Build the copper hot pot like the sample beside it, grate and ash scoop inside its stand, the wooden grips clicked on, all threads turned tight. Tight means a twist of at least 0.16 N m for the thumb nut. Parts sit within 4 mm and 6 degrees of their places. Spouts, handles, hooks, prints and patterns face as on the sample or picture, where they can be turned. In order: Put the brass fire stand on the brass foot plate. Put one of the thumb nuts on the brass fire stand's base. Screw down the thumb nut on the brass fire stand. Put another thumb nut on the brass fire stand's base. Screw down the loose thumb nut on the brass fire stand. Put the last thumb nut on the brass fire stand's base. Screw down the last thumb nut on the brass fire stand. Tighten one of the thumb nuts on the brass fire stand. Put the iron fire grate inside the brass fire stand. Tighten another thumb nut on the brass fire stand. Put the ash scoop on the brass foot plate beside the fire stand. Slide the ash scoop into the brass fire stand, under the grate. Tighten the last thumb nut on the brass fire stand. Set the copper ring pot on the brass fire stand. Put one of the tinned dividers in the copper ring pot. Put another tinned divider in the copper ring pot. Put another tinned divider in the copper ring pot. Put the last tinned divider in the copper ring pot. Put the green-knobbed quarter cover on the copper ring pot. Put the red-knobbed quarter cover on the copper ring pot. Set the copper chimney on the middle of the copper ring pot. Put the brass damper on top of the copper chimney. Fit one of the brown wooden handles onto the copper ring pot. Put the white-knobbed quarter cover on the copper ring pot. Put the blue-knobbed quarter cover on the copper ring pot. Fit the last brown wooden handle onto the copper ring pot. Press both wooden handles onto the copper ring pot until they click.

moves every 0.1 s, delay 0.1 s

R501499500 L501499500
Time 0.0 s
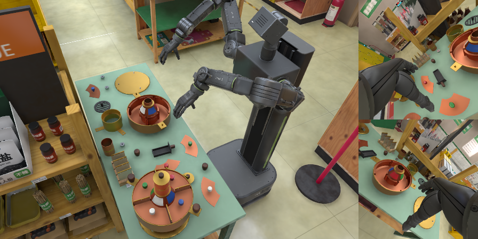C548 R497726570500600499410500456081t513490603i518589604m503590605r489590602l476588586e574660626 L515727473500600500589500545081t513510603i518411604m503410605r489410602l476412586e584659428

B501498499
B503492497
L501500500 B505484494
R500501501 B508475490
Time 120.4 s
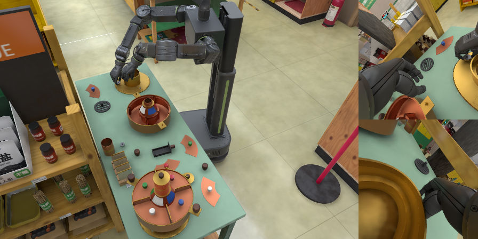C548 R410788596497600499450498413009t506525603i514555605m506538558r491534552l482534547e454712676 L437752561500600500593500537016t513475605i520446605m505447605r491466556l482467550e495673513

Rt508495500i498506500
R500499501
hold
Rt500499500
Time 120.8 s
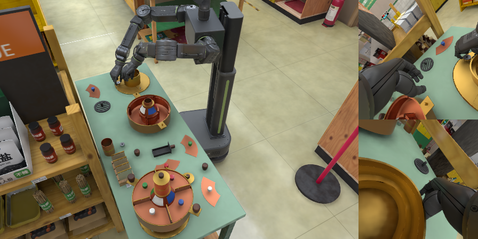C548 R410788596497600499450498414016t514520603i512560605m506538558r491534552l482534547e454712676 L437752562500600500593500537016t513475605i520446605m505447605r491466556l482467550e495673513

Ri501500500
Ri500499500
Rt499500501m500499502r500500501
Rt499499501i500499501m500499504r500500503l500500501
Rm500500502r500500502
Rm500500502r500500502l500500501 Lt500501500i500499500
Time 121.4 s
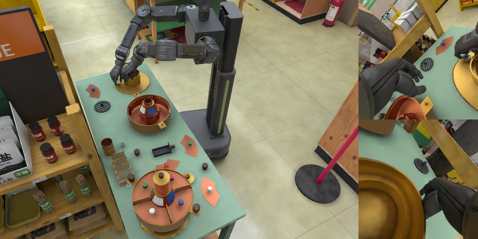C548 R410788596497600499450498414017t513519604i512560605m506536561r492534553l482534548e454712676 L437752562500600500593500537016t513475605i520446605m505447605r491466556l482467550e495673513

Rl500500501 Lt500508502i500491502m499506495
Lt500520502i498478502m499515482
Rr500499501 Lt500529500i494471499m500515470
Rl500499501 Lt500527497i494476496m501508469
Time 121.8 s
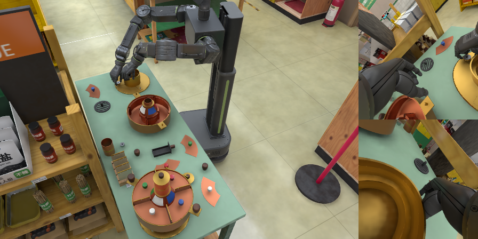C548 R410788596497600499450498414017t513519604i513560606m506536562r492534555l482534549e454712676 L437752562500600500593500537032t512488607i519430608m504459592r491466556l482467550e495673513

Lm501502478
Li498495498
Lm500500495
Lm500500498
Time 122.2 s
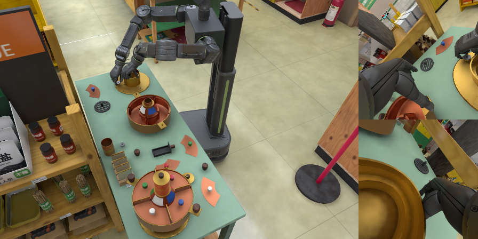C548 R410788596497600499450498414017t513519604i513560606m506536562r492533556l482533550e454712676 L437752562500600500593500537059t512510603i513414605m505463564r491466556l482467550e495673513

R502496501 L501498498500499500500t500496501i500505500
R502489501 L501496492500498500500t500490501i500511500
R502477503 L501496482500495500500t500486501i500511500
R502463506 L500498467500492500500t500488500i500507499
R503452516 L500502454500489500500t500489500i500508500
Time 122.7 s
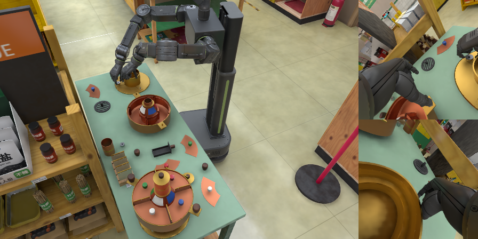C548 R410786596497600499450498414017t513519604i513560606m506536562r492533556l482533550e454710677 L437751560500600500592500539044t513501605i513425606m505463563r491466556l482467550e496673512

R505448530e508470534 L500507442500486500500t500488500i500511500e521521470
R506449544500501499500e514470545 L500510435500484500500m500500499r500500499e523522470
R508454555 L500513431499482500500t500502500i500500499r500501500
R509462563500502498500 L499514430499482501500t500499500i500501500e524525473
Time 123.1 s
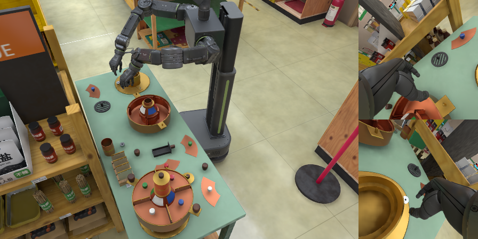C548 R411770604497600499449498414017t513519604i513560606m506536562r492533556l482533550e457701687 L436753543500600500586499551025t513487605i513436606m505463562r491466555l482467550e502677503

R509468568 L499515431499482501500t501493499i501510499e522526476
R510473570501502498500 L499516431499483500500t502473493i503527492m500500498r500499498l500500498
R510476571501502499500 L500517431500482500500t500499500i500499500m500500501r500499500l501500500e518525483
R510479571501502499500 L500518431499483500500t499507501m500500501e515526486
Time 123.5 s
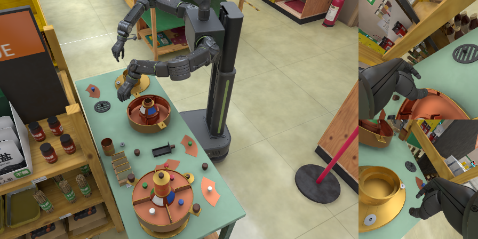C548 R414759624498600499448498415017t513519604i513560606m506536562r492533556l482533550e466696705 L435758521500600500574500567009t513477603i514448603m505463561r491467555l482467550e510685495

R510482571501502499500 L500519431499483500500i498485503r500500501l500500501e511522490
R509485566501502498500 L499521432499483500500e508524492
R508489559 L499524434499483501500
R507494547500501498500 L499528437500484501500
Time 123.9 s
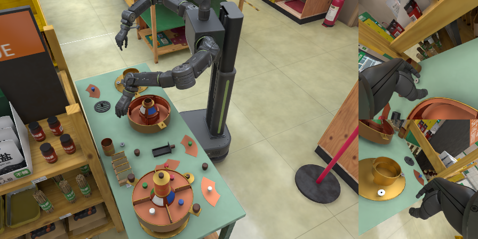C548 R417753646498600500445499416017t513519604i513560606m506536562r492533556l482533550e480697720 L434764498501600500560499580021t512484604i513437605m505463562r492466555l482467550e515692490

R505500534500501499500 L499533441499485501500e495526500
R504503522 L499535449499487501500
L499535461499490501500
L500532475499493501500
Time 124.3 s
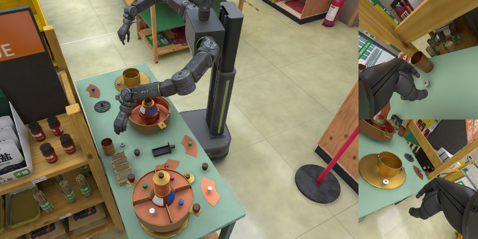C548 R419752660500600499444499417017t513519604i513560606m506536562r492533556l482533550e488699727 L433775477500600500544500590022t512485604i513437605m505463562r492466555l482467550e513702490

L500526487
L500519494
hold
L500504500500500500500
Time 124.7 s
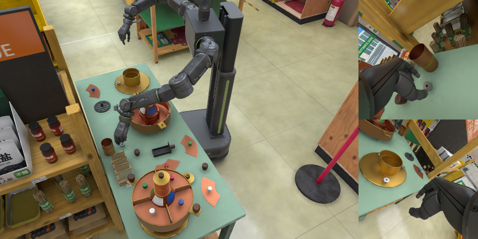C548 R419752660500600500444500417017t513519604i513560606m506536562r492533556l482533550e488699727 L433783472500600500540500592022t512485604i513437605m505463562r492466555l482467550e511705491

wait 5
L501499501
hold
L501499501
hold
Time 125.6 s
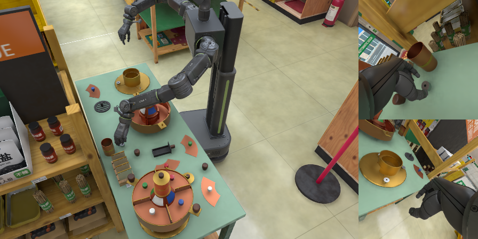C548 R419752660500600500444500417017t513519604i513560606m506536562r492533556l482533550e488699727 L433784472500600500540500592022t512485604i513437605m505463562r492466555l482467550e511706491

hold
L501503501
L501507501
L501512500
L501515500
L501514500
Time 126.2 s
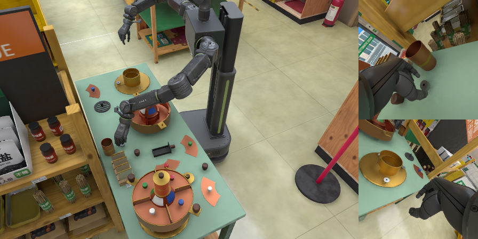C548 R419752660500600500444500417017t513519604i513560606m506536562r492533556l482533550e488699727 L433787472500600500540500592022t512485604i513437605m505463562r492466555l482467550e510708492

L502512500
hold
hold
hold
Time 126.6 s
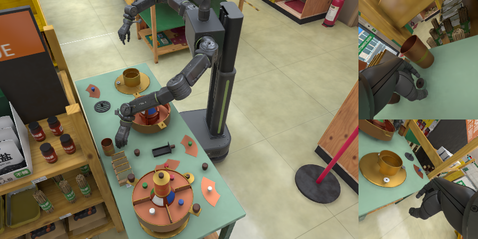C548 R419752660500600500444500417017t513519604i513560606m506536562r492533556l482533550e488699727 L433791472500600500540500592022t512485604i513437605m505463562r492466555l482467550e509709492

hold
Lt500497500i500502500
Lt500495500i500504500
Lt500495500i500504500
Lt500496500i500504500
Lt500496500i500504500
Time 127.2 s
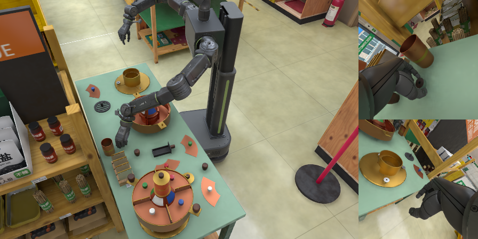C548 R419752660500600500444500417017t513519604i513560606m506536562r492533556l482533550e488699727 L433791472500600500540500592016t512480604i513440605m505463562r492466555l482467550e509709492

Li500504500
Lt500496500i500504500
Lt500499500i500502500
Lt501493498i501507498m500500499r500500499l501500499
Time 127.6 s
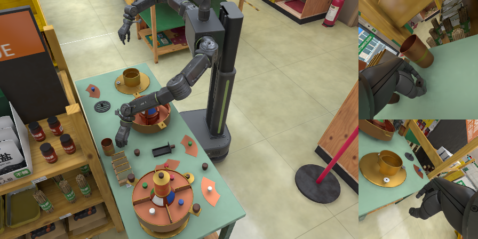C548 R419752660500600500444500417017t513519604i513560606m506536562r492533556l482533550e488699727 L433791472500600500540500592012t513477605i513443606m505463562r492466555l482467550e509709492

Lt501488496i502512496m500500497r500500497l501500498
Lt501486496i502514496
Lt501486496m500500497l501500498
Lm500500497r500500498l501500498
Lr500500498
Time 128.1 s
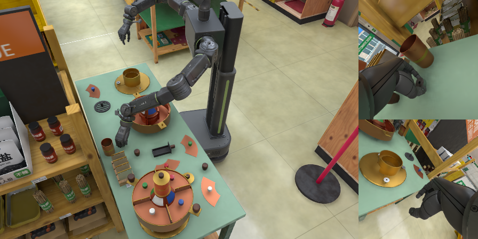C548 R419752660500600500444500417017t513519604i513560606m506536562r492533556l482533550e488699727 L433791472500600500540500592010t513476604i513445605m505463559r492466553l483467548e509709492

Lm500500497r500500498l500500498
hold
Lm500500498r500500498l500500498
L500496501m500500498r500500498
L500489501
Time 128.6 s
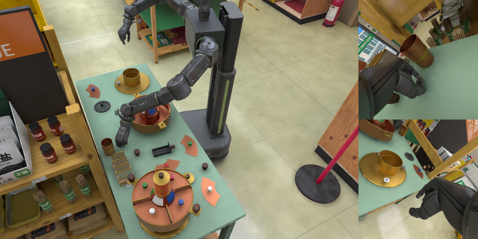C548 R419752660500600500444500417017t513519604i513560606m506536562r492533556l482533550e488699727 L433791472500600500540500592010t513476604i513445605m505463555r492466550l482467545e509709492

L497480508500502500500
L492471520500505500500e500484499
L486468535500509500500
L481470550500514500500
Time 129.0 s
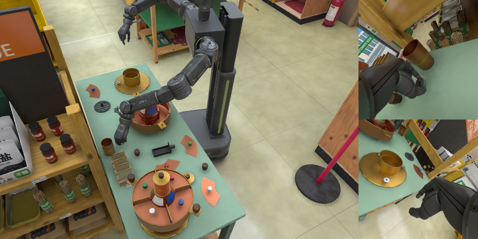C548 R419752660500600500444500417017t513519604i513560606m506536562r492533556l482533550e488700727 L432785475500600500542500591010t513476604i513445605m505463554r492467549l482467544e510705492

L479476561500517500500
L480482567500519500500e484490510
L483487570501520500500e481491512
L486490572501520500500e479492514
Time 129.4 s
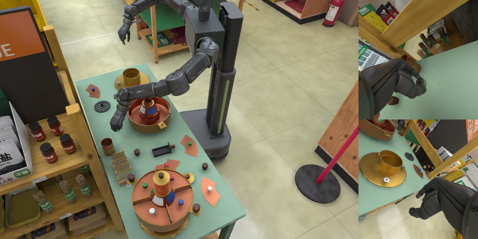C548 R419752660500600500444500417017t513519604i513560606m506536562r492533556l482533550e488700727 L426778492500600499556501583010t513476604i513445605m505463554r492467549l482467544e507703494

L490493573501521500500e480495514
L494496574500521500500e480497515
L498498574500522500500e481497515
L503499574501522500500e482498515
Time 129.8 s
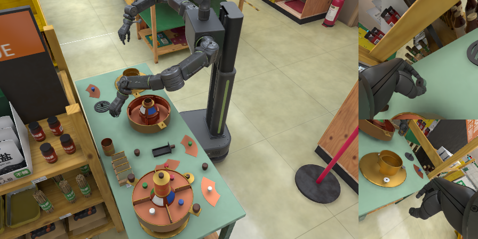C548 R419752660500600500444500417017t513519604i513560606m506536562r492533556l482533550e488699727 L422775515500600500573500568010t513476604i513445605m505463554r492467549l482467544e501700498

L508499574501522500500e483498515
Re498498499 L513500573501522500500e483500516
L517500572501521500500e482499517
L521501571501521500500
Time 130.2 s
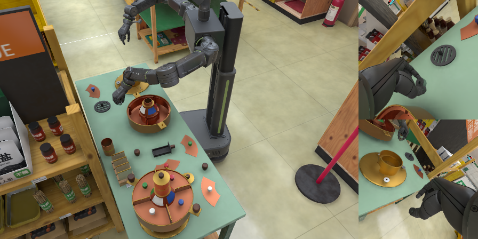C548 R419752660500600500444500417017t513519604i513560606m506536562r492533556l482533550e488700727 L424775539500600500588500548010t513476604i513445605m505463554r492467549l482467544e495700503

L525502570501521500500
L529504568500521500500
L532505565500520500500e482506521
L534507562500519500500e482505521
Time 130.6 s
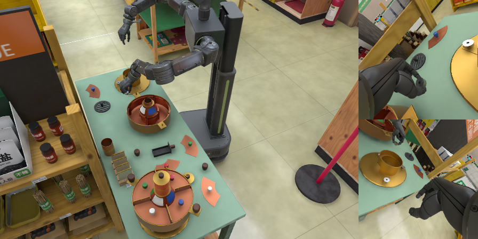C548 R419752660500600500444500417017t513519604i513560606m506536562r492533556l482533550e488699727 L431776562500600500596500527010t513476604i513445605m505463554r492467549l482467544e490700509

L534510555501517500500e483508522
L531512546501515500500e485508520
L525514534501511500500e488511516
L517514522501508500500
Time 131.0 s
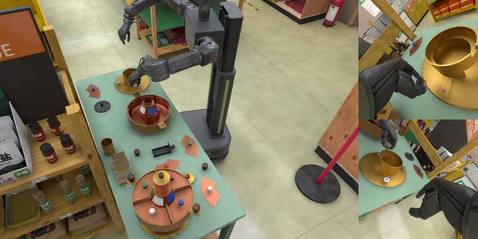C548 R419752661500600500444500417017t513519604i513560606m506536562r492533556l482533550e488699727 L443780582500600500600500505010t513476604i513445605m505463554r492467549l482467544e483703517

L511512512
hold
hold
L501500500
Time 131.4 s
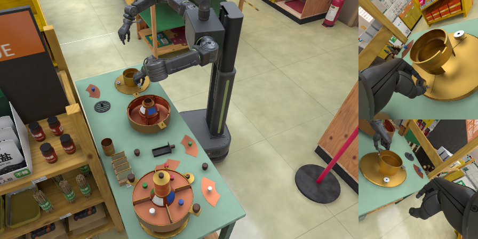C548 R419752661500600500444500417017t513519604i513560606m506536562r492533556l482533550e488699727 L446783586500600500600500500010t513476604i513445605m505463554r492467549l482467544e482705519

hold
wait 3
L501499498
hold
hold
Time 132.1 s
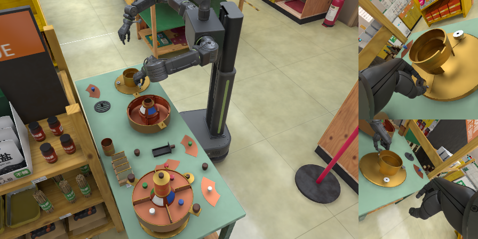C548 R419752661500600500444500417017t513519604i513560606m506536562r492533556l482533550e488699727 L446783586500600500600500500010t513476604i513445605m505463554r492467549l482467544e482706519

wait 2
L502500500499500500500
L503501501498500502500
L503503501
L503505501
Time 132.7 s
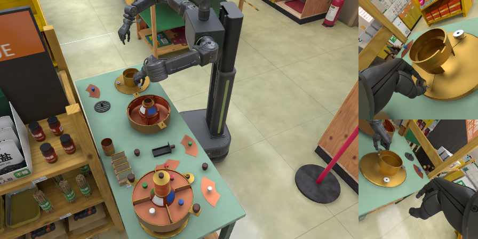C548 R419752661500600500444500417017t513519604i513560606m506536562r492533556l482533550e488699727 L446783586499600500600501500010t513476604i513445605m505463554r492467549l482467544e482706519

L502506500499500501500
L501507499
L501507499
L501508499
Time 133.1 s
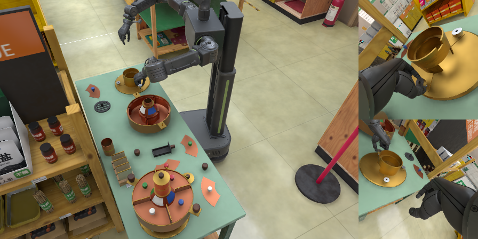C548 R419752661500600500444500417017t513519604i513560606m506536562r492533556l482533550e488699727 L447785586498600498600502500010t513476604i513445605m505463554r492467549l482467544e482707520

L501506499
L501504499
L501499499
hold
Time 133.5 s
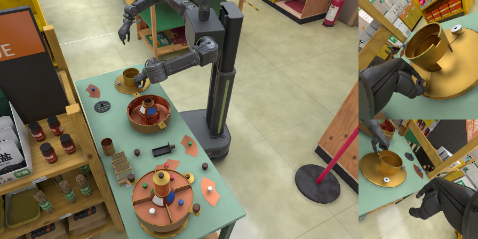C548 R419752661500600500444500417017t513519604i513560606m506536562r492533556l482533550e488699727 L447787586498600498600502500010t513476604i513445605m505463554r492467549l482467544e482709520

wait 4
Lt501490497i501510497
Lt500498499i500502499m500500501r500500501l500500501
Lt500505500i500495500m500500502r500500502l500500502
Lm500500503r500500503
Lt501503500l501501502
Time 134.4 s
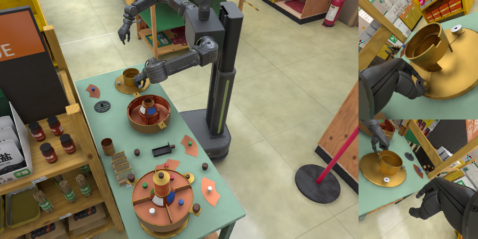C548 R419752661500600500444500417017t513519604i513560606m506536562r492533556l482533550e488699727 L447787586498600498600502500015t513480604i513441605m505463555r492467551l482467546e482709520

Li499499500m500500502
Lr500501501
Lt501498500i500502500m500500501r500501501l500500501
Lt501494499i501506499m500500501r500500501
Lt500489498i501512498r500500501
Lt500487498i501513498m500500501l500500501
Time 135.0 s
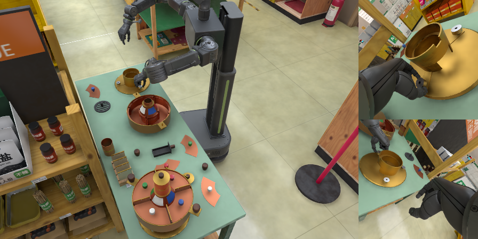C548 R419752661500600500444500417017t513519604i513560606m506536562r492533556l482533550e488699727 L447787586498600498600502500013t514479604i513442605m505463558r492467553l482468548e482709520

Lt498489498i502511498r500500501
Lt497489497m500500501
Lt497489497i503511497
Lt497488497i504512496
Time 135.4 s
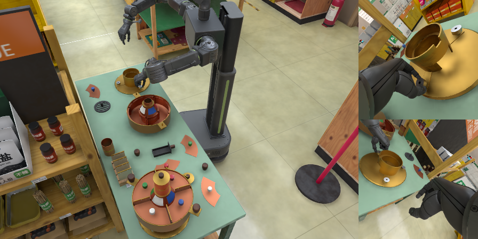C548 R419752661500600500444500417017t513519604i513560606m506536562r492533556l482533550e488699727 L447787586498600498600502500010t513476604i513445605m505463558r492467554l482468549e482709520

Lt497487497i504512496
Lt497486498i503513497
Lt498485498i502513497
Lt500485498i501513497
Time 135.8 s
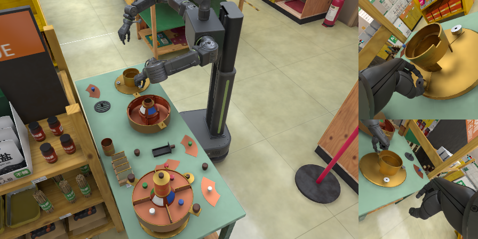C548 R419752661500600500444500417017t513519604i513560606m506536562r492533556l482533550e488699727 L447787586498600498600502500008t506476604i519447605m505463559r492467554l482468549e482709520

Lt502485497
Lt497498500i503501500m500500501
Lt496500500i504498500r500500501
Lt497501500i503497500
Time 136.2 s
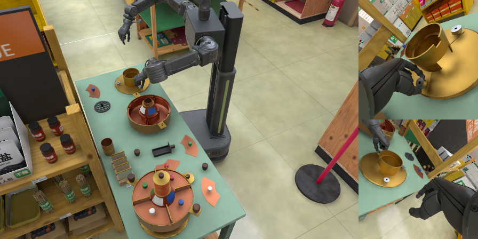C548 R419752661500600500444500417017t513519604i513560606m506536562r492533556l482533550e488699727 L447787586498600498600502500003t500473604i524450605m505463559r492467554l482468549e482709520

Lt502504500i498494500
Lt510507500i492493500
Lt514507500i487493500
Lt513503499i489497499
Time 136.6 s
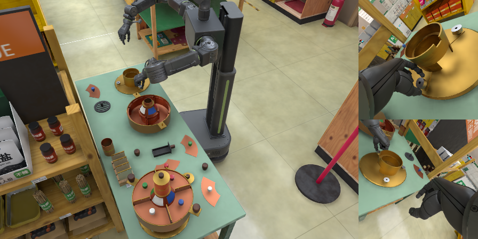C548 R419752661500600500444500417017t513519604i513560606m506536562r492533556l482533550e488699727 L447787586498600498600502500010t502476605i523444605m505463560r492467555l482468549e482709520

Lt508498499i494503499
Lt503491498i499509498
Lt501487498i501513498
Lt498488498i501512498
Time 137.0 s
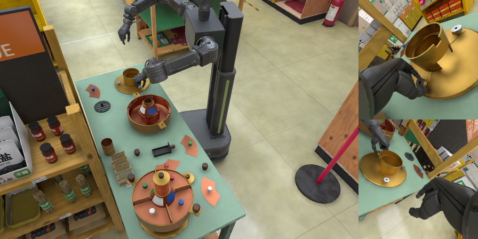C548 R419752661500600500444500417017t513519604i513560606m506536562r492533556l482533550e488699727 L447787586498600498600502500011t514477604i513444605m506463560r492467555l482468549e482709520

Li502511498
Lt498488497i503511497
Lt497488497i503512497
Lt497487497i504512497
